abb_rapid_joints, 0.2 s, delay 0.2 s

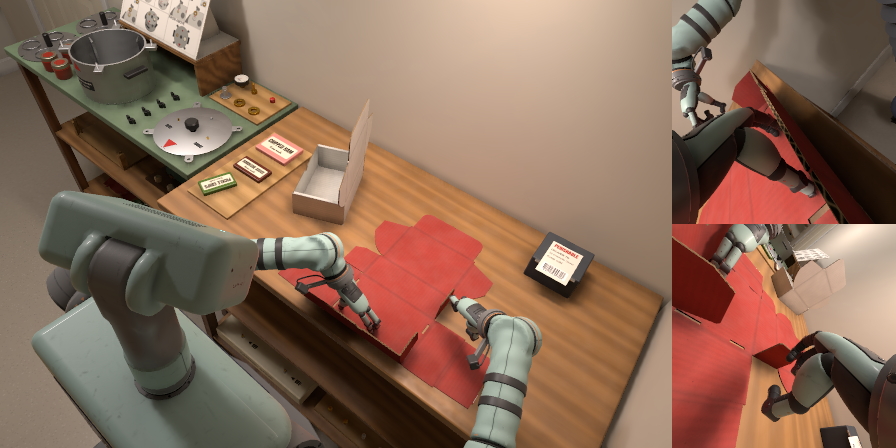R joints 36 30 -16 79 89 -74 -34, 564 -171 67, 24 11 -96, 38 90 20, 26, tips 14 13 90, 13 66 91, 5 37 63. L joints 38 26 -43 91 84 -75 -24, 442 25 13, 14 -1 -99, -1 100 -1, 79, tips 13 7 104, 17 -85 105, 3 -84 105. Torso joints 325. Base. Camera -64 -301 1005, 52 42 -75, 65 -76 4
T_ROB_R: MoveAbsJ [35.6,29.8,-16.5,78.9,89.2,-74.5,-33.7], vmax, fine, tool0;
T_ROB_R: g_MoveTo 25.9;
T_ROB_R: Set_thumb [14.0,12.7,90.2];
T_ROB_R: Set_index [13.3,65.7,91.4];
T_ROB_R: Set_middle [5.0,36.6,62.8];
T_ROB_L: MoveAbsJ [38.2,26.1,-43.2,90.9,83.9,-75.4,-24.3], vmax, fine, tool0;
T_ROB_L: g_MoveTo 78.6;
T_ROB_L: Set_thumb [13.1,6.7,104.4];
T_ROB_L: Set_index [17.1,-84.6,105.1];
T_ROB_L: Set_middle [3.0,-84.4,104.9];
Set_torso [325.1];
Set_base [0.0,0.0,0.0];

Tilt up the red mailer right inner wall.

T_ROB_R: MoveAbsJ [28.3,36.9,-12.9,82.5,93.8,-79.4,-36.7], vmax, fine, tool0;
T_ROB_R: g_MoveTo 25.8;
T_ROB_R: Set_thumb [13.0,12.7,90.2];
T_ROB_R: Set_index [13.1,65.3,91.5];
T_ROB_R: Set_middle [5.0,36.6,62.9];
T_ROB_L: MoveAbsJ [38.0,25.7,-43.5,89.8,83.5,-75.1,-25.2], vmax, fine, tool0;
T_ROB_L: g_MoveTo 76.2;
T_ROB_L: Set_thumb [13.1,4.8,105.2];
T_ROB_L: Set_index [18.1,-84.3,105.3];
T_ROB_L: Set_middle [3.0,-84.3,104.9];
Set_torso [324.1];
Set_base [-0.1,-0.1,0.0];
